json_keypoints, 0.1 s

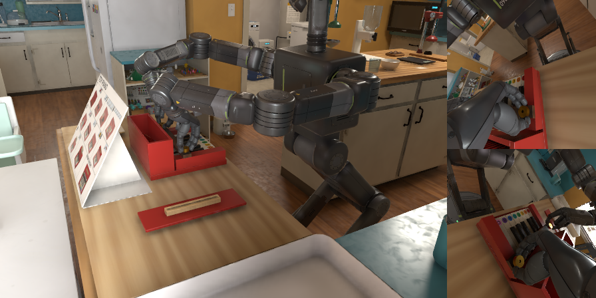R 479 -260 955, 16 -3 -99, -38 92 -9, 25, tips 14 25 125, 24 66 125, 6 65 125, -9 41 57, -22 40 52. L 483 -23 954, 15 -8 -99, 88 47 10, 24, tips 15 -26 124, 24 -65 125, 6 -66 125, -9 -41 57, -22 -41 51. Base. Camera 835 928 1416, -41 -81 -42, -89 45 1
{"right": {"points": [459.8, -256.4, 1073.0, 487.9, -281.0, 956.8, 470.9, -239.5, 952.6], "thumb": [14.0, 25.1, 124.6], "index": [24.0, 65.7, 125.2], "middle": [6.0, 64.5, 124.6], "ring": [-9.2, 40.9, 57.3], "little": [-22.0, 40.5, 52.0]}, "left": {"points": [464.9, -13.8, 1072.4, 502.0, -12.6, 956.2, 463.5, -33.1, 952.0], "thumb": [14.8, -26.4, 124.5], "index": [23.9, -64.6, 125.1], "middle": [5.6, -65.8, 125.1], "ring": [-9.1, -41.5, 56.8], "little": [-22.1, -41.0, 51.0]}, "base": [0.0, 0.0, 0.000]}

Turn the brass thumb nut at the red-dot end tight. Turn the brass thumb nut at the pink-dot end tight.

{"right": {"points": [461.8, -266.0, 1072.7, 501.2, -275.1, 956.7, 459.9, -243.7, 952.0], "thumb": [15.0, 22.1, 123.6], "index": [24.0, 69.7, 125.2], "middle": [6.0, 69.1, 124.6], "ring": [-10.2, 40.9, 60.3], "little": [-21.0, 38.5, 55.0]}, "left": {"points": [462.2, -23.6, 1072.1, 496.1, -0.6, 956.5, 470.0, -44.2, 951.4], "thumb": [15.4, -23.3, 124.5], "index": [23.9, -69.6, 125.1], "middle": [5.6, -69.7, 125.1], "ring": [-9.1, -39.5, 59.8], "little": [-21.1, -40.0, 54.0]}, "base": [0.2, -0.1, 0.000]}
